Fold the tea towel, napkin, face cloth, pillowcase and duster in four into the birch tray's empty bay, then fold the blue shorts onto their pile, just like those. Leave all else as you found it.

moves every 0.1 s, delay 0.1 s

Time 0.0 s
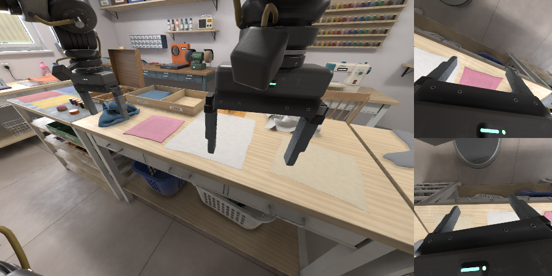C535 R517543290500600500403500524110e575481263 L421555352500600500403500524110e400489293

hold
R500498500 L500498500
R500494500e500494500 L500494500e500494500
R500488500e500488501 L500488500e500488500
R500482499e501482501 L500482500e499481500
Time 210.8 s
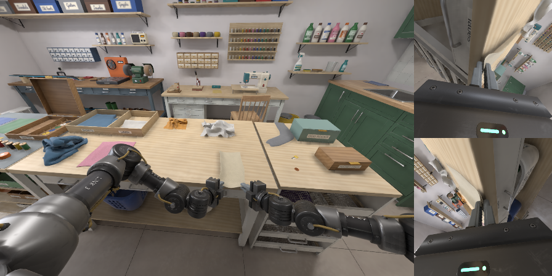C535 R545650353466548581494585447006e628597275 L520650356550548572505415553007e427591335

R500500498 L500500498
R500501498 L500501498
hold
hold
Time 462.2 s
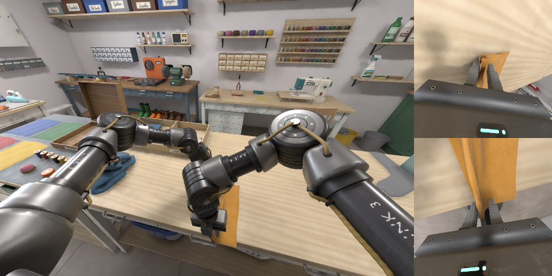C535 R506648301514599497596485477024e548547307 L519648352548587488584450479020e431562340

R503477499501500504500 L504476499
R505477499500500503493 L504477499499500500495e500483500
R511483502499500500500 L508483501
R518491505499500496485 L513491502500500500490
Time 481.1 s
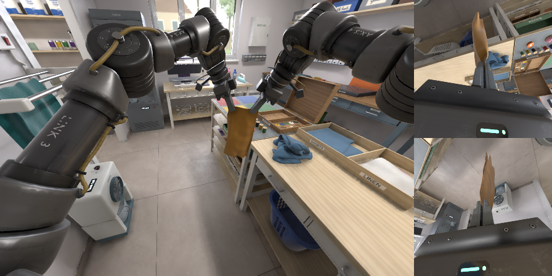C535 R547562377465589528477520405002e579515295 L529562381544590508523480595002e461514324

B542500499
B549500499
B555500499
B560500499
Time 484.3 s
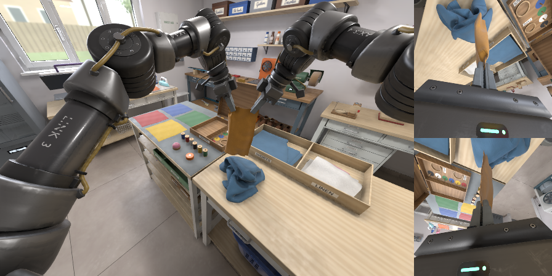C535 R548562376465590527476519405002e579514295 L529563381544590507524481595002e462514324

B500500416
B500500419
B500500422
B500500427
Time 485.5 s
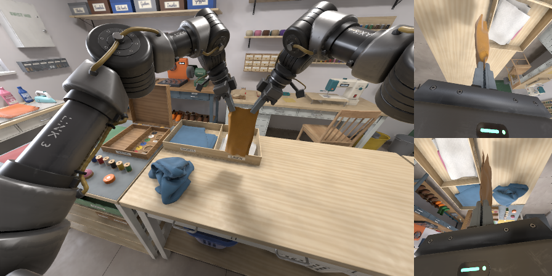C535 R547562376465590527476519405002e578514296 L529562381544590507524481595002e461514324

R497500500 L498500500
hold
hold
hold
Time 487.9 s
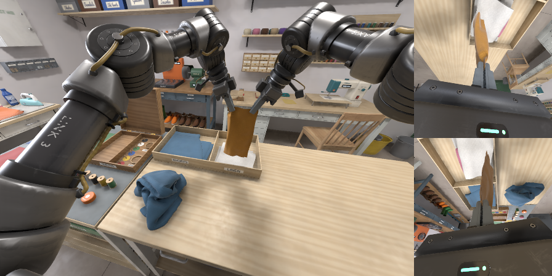C535 R547563376465590526476519405002e578514294 L528563381544590507524481595002e461514323

L500500500
hold
hold
hold
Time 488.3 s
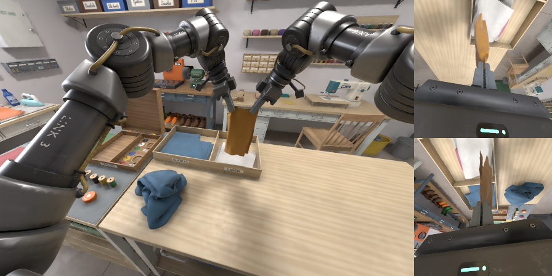C535 R547563376465590527476519405002e579514294 L528563381544590507524481595002e461514323

hold
hold
hold
hold
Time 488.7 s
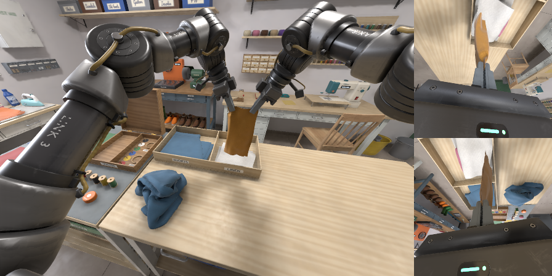C535 R547562376465590527476519405002e579514295 L528562381544590508524480595002e461514324

R500501501
hold
hold
hold
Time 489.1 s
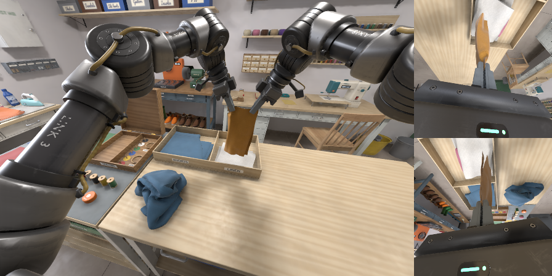C535 R547563376465590527476519405002e579514295 L528562381544590507524481595002e461514324

hold
hold
hold
hold
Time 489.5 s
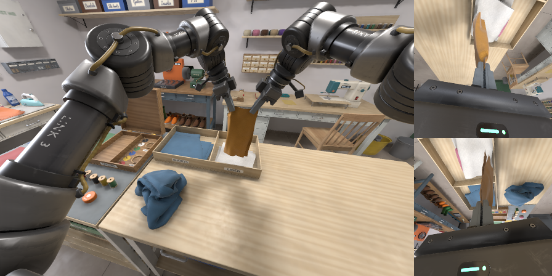C535 R547563376465590527476519405002e579514295 L528562381544590507524481595002e461514324

hold
hold
hold
hold
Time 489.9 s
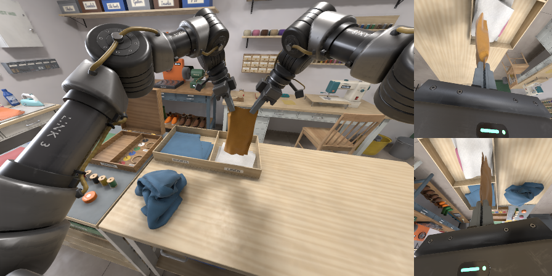C535 R547563376465590527476519405002e579514295 L528562381544590507524481595002e461514324

hold
hold
hold
hold
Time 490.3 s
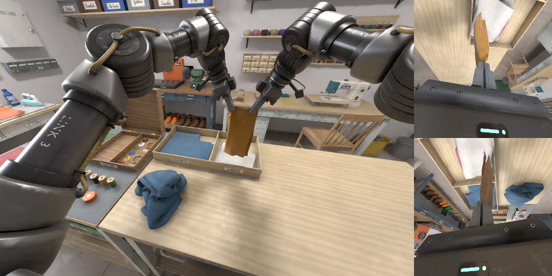C535 R547563376465590527476519405002e579514295 L528562381544590507524481595002e461514324

hold
hold
hold
hold
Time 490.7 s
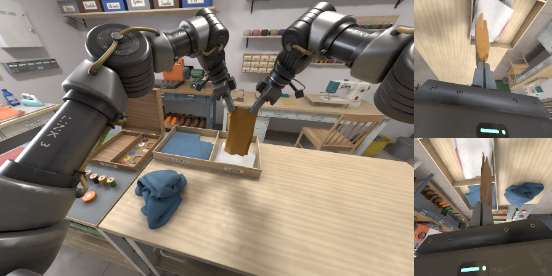C535 R547563376465590527476519405002e579514295 L528562381544590507524481595002e461514324

hold
hold
R500501500 L500501500
R501506500499500500500 L501507500499500500500
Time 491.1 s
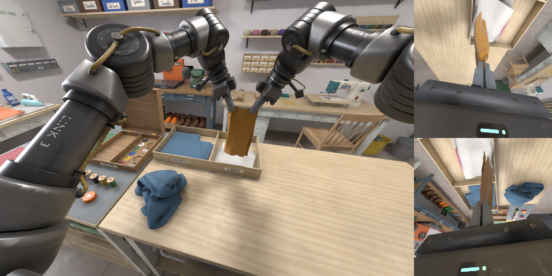C535 R547563376465590527476519405002e579514295 L528563381544590507524481595002e461514324

R502513501 L501513501
R502517502 L502517502499500500500
R502518502499500501500 L502518502499500501500
R502517501 L502518502498500501500
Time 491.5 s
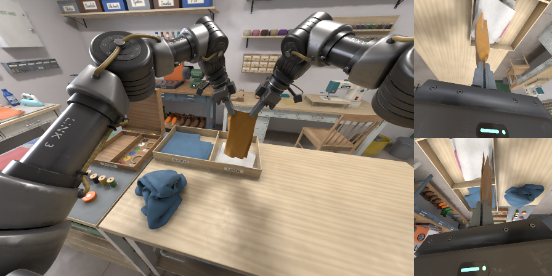C535 R548568377465590526476518405002e580517296 L529568381544590506524482595002e461516326

R503516501498500500500 L502517501
R503516501 L502517501499500500500
R501516501499500500500 L501517501499500500500
R501515503 L500514503
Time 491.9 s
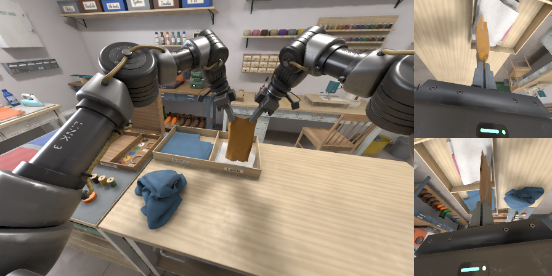C535 R548574377464590524476516404002e582520298 L530575382543590505524484596002e461520328

R502513504 L502513504500500500500
R502512504501500500500 L502511505501500500500
R501511505502500500500 L501511505502500500500
R501509507503500500500 L501509507503500499500
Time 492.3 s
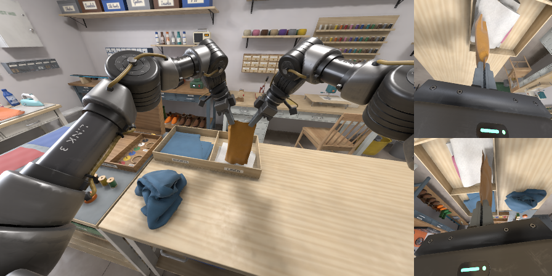C535 R549580379464590524476517404002e584524299 L530580384543590505524484596002e462524329

R502507510504500499500 L502508510504500499500
R503507512505500499500 L502507512505500499500
R503507513505500499500 L503507512505500499500
R504507514507501498500 L504506514507500498500
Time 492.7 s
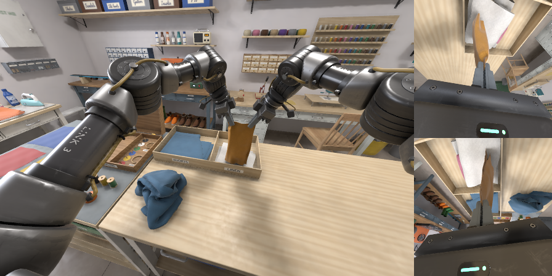C535 R550583384465589530477523405002e585528300 L531584388544589510523477595002e461527331

R504506516509501498500 L504506516509500498500
R504506517510500498500 L504506517510500498500
R504506518510500498500 L504506517510500498500
R504506517509500498500 L504506516509500497500
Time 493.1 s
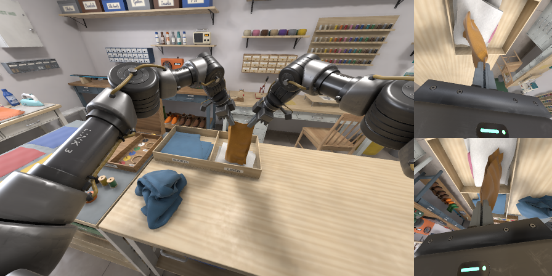C535 R552586389468586539477533408002e588530300 L533586394547586520523467591002e459529332

R504506515509500498500 L503506515508500497500
R503507514508500498500 L503507515508500498500
R503507513508500498500 L504507514508500499500
R504507514508500498500 L504507514508500498500
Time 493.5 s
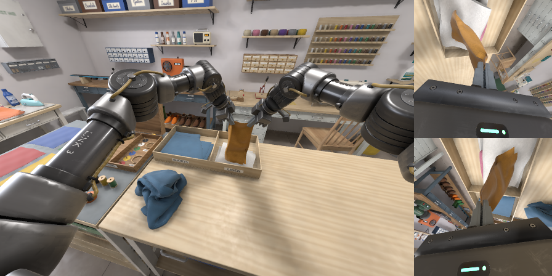C535 R553588395470582549478544413002e591533301 L535589400549582529522456587002e457533334

R504507514507500499500 L503507514507500498500
R503508514507500499500 L502509514507500498500
R502509513506500498500 L503509513506500499500
R502510512506500498500 L503510512506500499500
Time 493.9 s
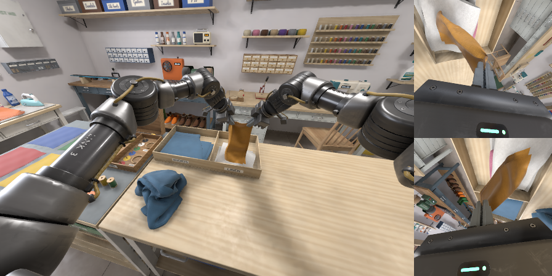C535 R555592401472577557479553418002e592537301 L536592406551578537521447582002e456537335

R503510512506500499500 L503510512506500499500
R504510512506500499500 L503510512506500498500
R503510511506500499500 L503510512506500498500
R502511510506500499500 L502512510505500499500
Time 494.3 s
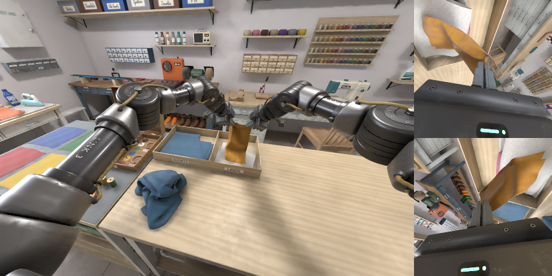C535 R556596406473574562481559422002e593541302 L537596411553574543520441578002e456541336

R502513509505500499500 L501512509505500499500
R502514508504500499500 L502514507504500499500
R501513507503501499500 L502513507504500499500
R501509504502500499500 L501509504
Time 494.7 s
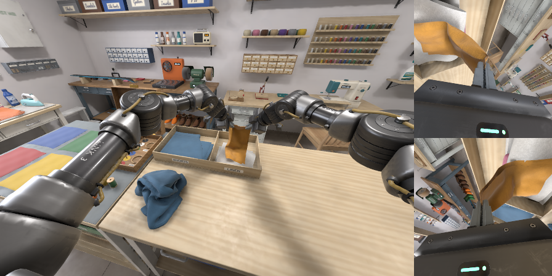C535 R557601409475570567482564426002e593546303 L538601414554570547519436574002e456546337

hold
R501499500501500500500 L500499500
hold
hold
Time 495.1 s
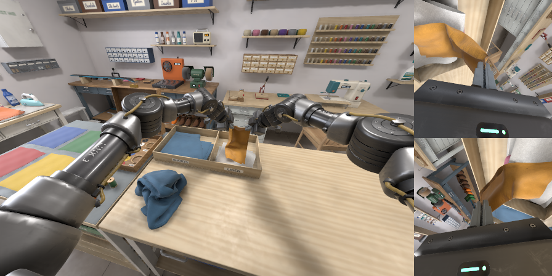C535 R557602410475569568482566427002e593548303 L538603415554569548518435573002e456548338

hold
hold
hold
R500503502501500500500 L500503502502500499500
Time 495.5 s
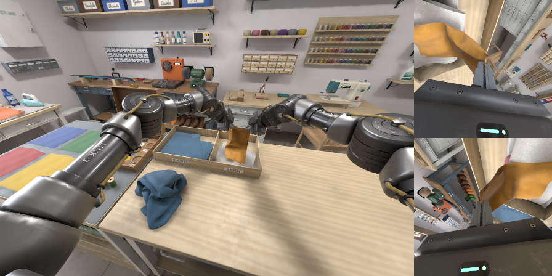C535 R557602410475569568482566427002e593548303 L538603415554569548519435573002e456548338

R500506505503500499500 L500506505503500499500
R500509507504500499500 L500509507504500499500
R500509508504500499500 L501509508504500499500
R501508507505500499500 L501509507504500499500
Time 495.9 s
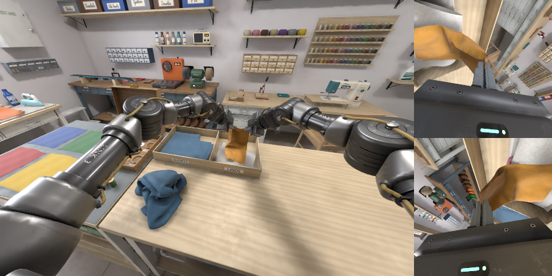C535 R557605412476567570482568429002e593550304 L538605417555567551518432571002e456550338

R501508506504500499500 L500507506504500499500
R500508503503500499500e500504500 L499508503504500499500
R499508500502500500500 L499508500e496502501
R498508498 L499509498e497503501
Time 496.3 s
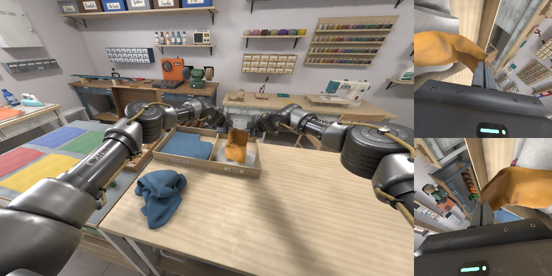C535 R557608414476564573483572432002e593554304 L538609419556563554517428567002e455553339

R499509497501500500500 L499508497501500500500e497502501
R499508497 L499509497e496504501
R499509497 L499508498501500500500e496506501
R499506499501500500500 L499506499e497504500
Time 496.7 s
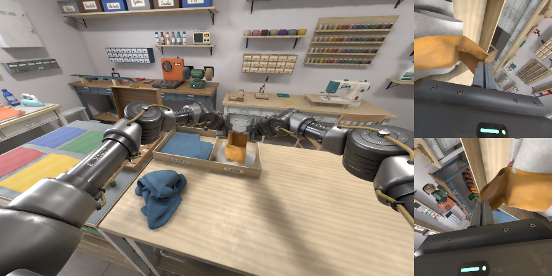C535 R557612413476563574483573433002e594556304 L538612418556563555517427566002e453555339

hold
hold
hold
R500499499 L500499499
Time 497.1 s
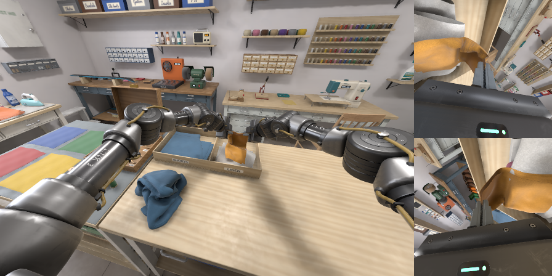C535 R557613413476562575483573434002e595556304 L538613418556563555517427566002e453555339

hold
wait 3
R499502494499500500500 L499502494499500500500
R498505488498500500500 L498505489498500500500
R497506485498500500500 L497506485498500501500
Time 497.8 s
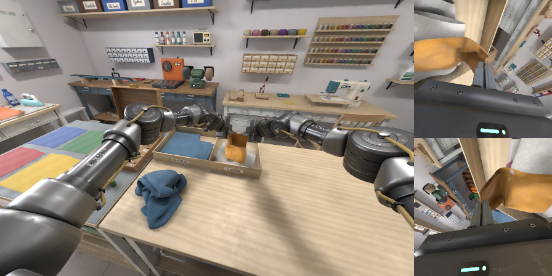C535 R556613412476563574483573433002e595556304 L538613417556563554517427567002e453555339

R497506485498500501500 L497506485498500501500
R497507486497500501500 L497508486498500501500
R498510487 L497510487497500500500
R497511488497500500500 L497511488497500500500
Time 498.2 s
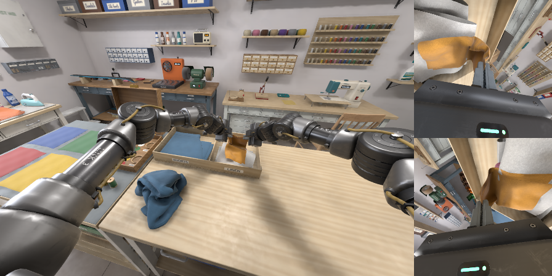C535 R555616407476565572483570431002e599556302 L537616412555565553517430569002e449555340

R497511488497500501500 L496510488497500500500
R497510489 L497511488498500501500
R497511488498500501500 L497511488498500501500
R498511489496500501500 L498511489497500501500
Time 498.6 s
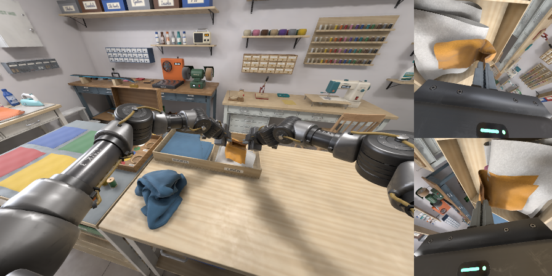C535 R554620402476567570482568429002e602557301 L535620407555567550518432571002e446556340

R498512490495500501500 L499511490495500501500
R498513490495500501500 L499512491495500501500
R498513490495500501500 L498513490495500501500
R499512490495500501500 L498513490495500501500
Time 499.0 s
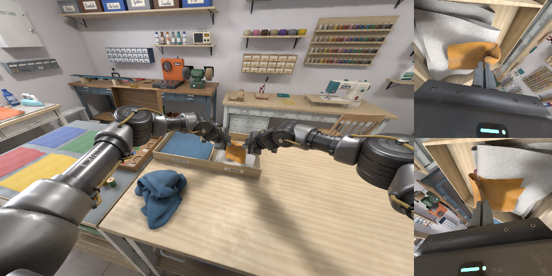C535 R553625398475570566481564425002e603559301 L535625403554571546519437575002e446558340

R499511491495500501500 L499512490495500501500
R498510492496500501500 L499511492496500501500
R499509494496500501500e499500500 L499509494496501501500
R498509494497500501500e498500501 L499508495496501501500
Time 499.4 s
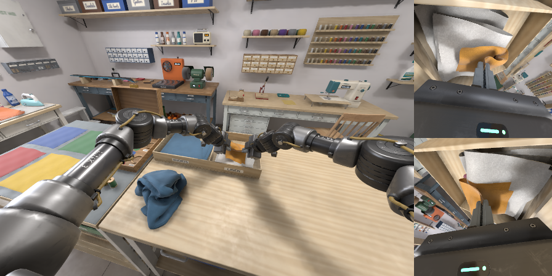C535 R553630394474574562480558421002e603560301 L534630399552574542519442579002e446560340

R499508495497500501500 L499508495497500501500
R498508494497500501500 L498508494497500501500
R499507495496500500500 L498508494497500501500
R499505496
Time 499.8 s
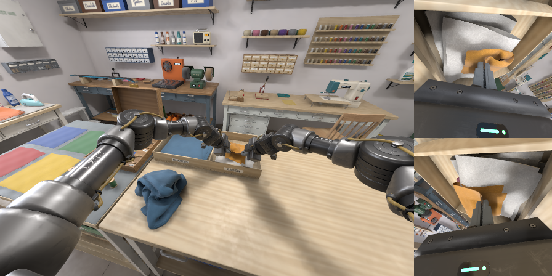C535 R552633392473576559479555419002e603561301 L533633397552577538521445581002e446561340

hold
hold
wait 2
R500500500
R499501499 L500501498
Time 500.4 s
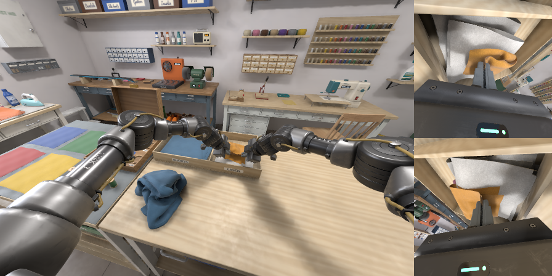C535 R552634391473578557479553418002e602561301 L533634396551577537521447582002e446561340

R499502497 L499502496499500500500
R499503495499500501500 L499503495e499497500
R499503494 L499503495498500500500
R499503495 L499503495
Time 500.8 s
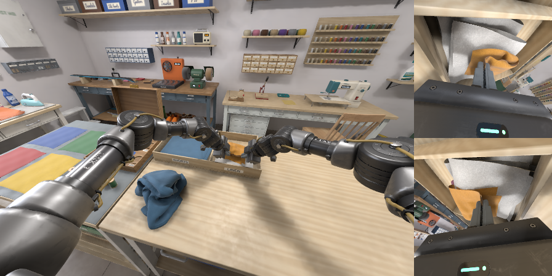C535 R552636390472578556479552417002e603562301 L533636395551578536521448583002e446562340

R499502497499500500500
hold
hold
hold
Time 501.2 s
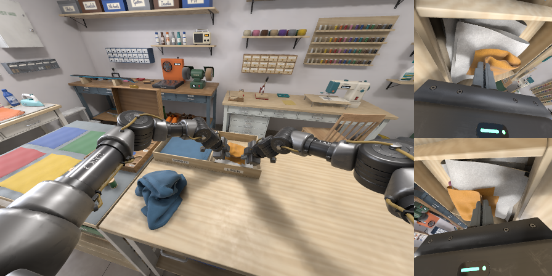C535 R551637389472578555479551417002e603562301 L533637394551578535521449583002e445562340

R500499498499500500510 L500499498499500501510
R500499496498500501511 L499499496498500501511
R499499495498500501500 L499499495498500501500
R499500495498500500507 L499500495498500501511
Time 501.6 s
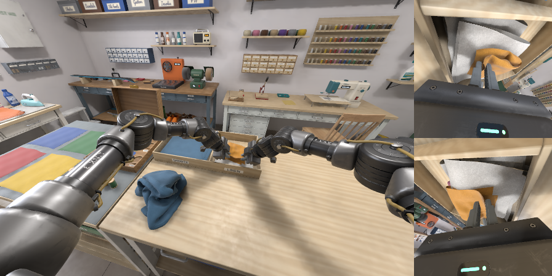C535 R551636388472579554478550416013e603562301 L532637393551579534521450584013e446561340

R498500495497500500500 L499499495497500500500
R499499495497500501500 L499499495497500500500
R499495494496500501500 L498495495496500501500
R500491493496499501500 L498491494496500501500
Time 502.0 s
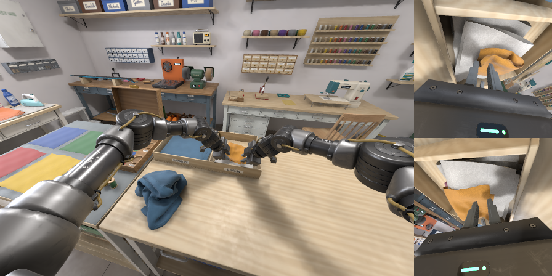C535 R551636386471581551478546414020e603561301 L532636391550581531522454586020e446560340

R499488493495500501500 L498487493495500501500
R500488493495500501503 L497488493495500501503
R499487494495500501500 L497488493495500502500
R500487492495500501507 L496488493495500502508
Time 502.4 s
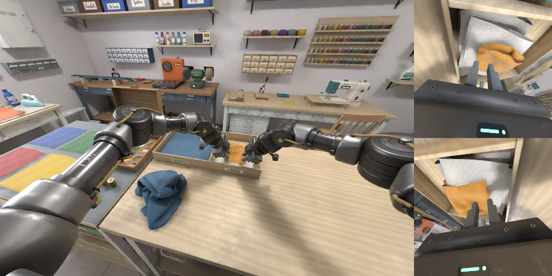C535 R550632384470583546478541411021e603558301 L531632389549583526522459589021e445557340

R504482485494500500500 L490481488495500503500
R508475477494501498506 L483475483495499504505
R510471471493501497500 L478470479495499505500
R510469470493501497506 L477470478495499506506
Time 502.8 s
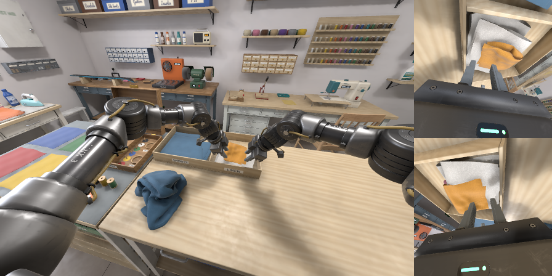C535 R552622375471588539477533408033e606549298 L525622382544588520523467592033e441549339

R511471471493501497500 L477471479495499506500
R511471472493501497505e508472489 L478471480495499506505e489471493
R511472472492501497500e506471488 L478471480495499506500
R511471471492501497506 L478471479495499506506
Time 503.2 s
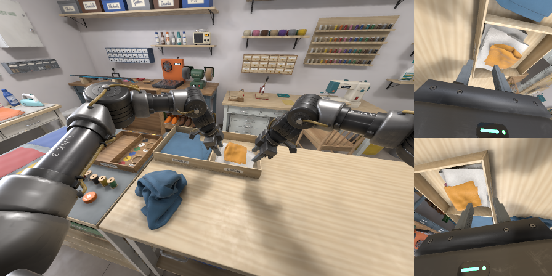C535 R556612366475591532477526406044e610541295 L517612375537591516524474594044e437540338

R510470471493502497500 L477471478495498506500
R510472473493501497500 L479473480495499506500
R506483482 L486483487
R503493493 L495493495498500502500
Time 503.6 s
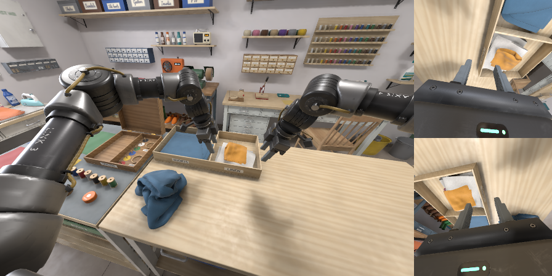C535 R560600354479595523476518405050e612530290 L508600368530595511524482595050e432529335

hold
hold
hold
hold
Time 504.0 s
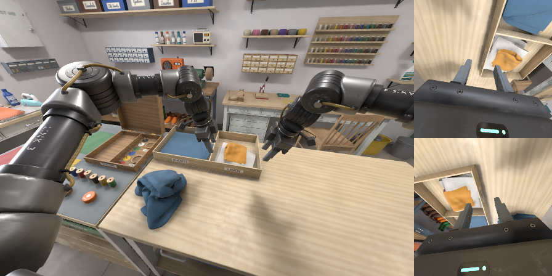C535 R560600354479595522476517404050e612529289 L508600367529595510524483596050e432529334

hold
R499500499
R499500500 L500500501
hold
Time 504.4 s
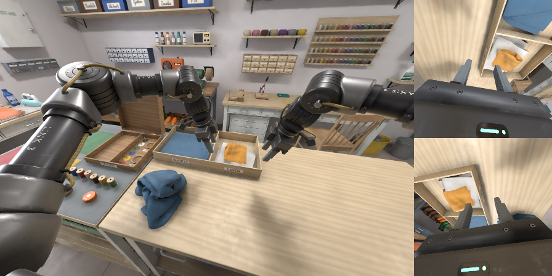C535 R560600354479595522476517404050e612530289 L508600367529595510524483596050e432529334

hold
hold
R500499493499501499500 L487498493499500503503
R499500487498501499500 L473497486498499505507
R499499483497500498500 L465495482498499507500
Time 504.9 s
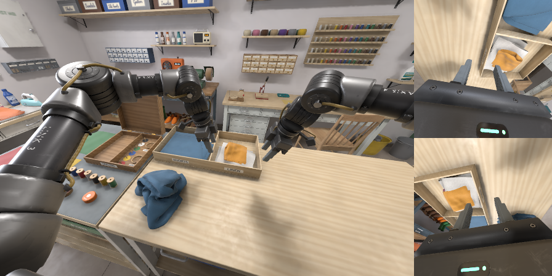C535 R560600353479595522476517404050e612529289 L506600366528596509524484596050e431528334

R498499482 L464495481498499507503e481485491
R498499482498500498500 L465495482497500507500e484479488
R499500483497501499500 L466496482497500507503e485477486
R499500483497500499500 L467496482497500508500e485482488
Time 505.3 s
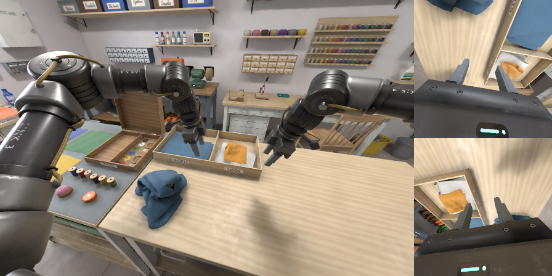C535 R560600346481596519476514404050e614528288 L493598360519598507524489596060e423523331

R499500483497500499500e501491496 L466496482497499508504e485486489
R499500483497500498500e500490495 L465496482497499507500e486484487
R498500483497501498500 L465495483497499507503e486483486
R498500483498500498500 L465495482497500507500e486486487
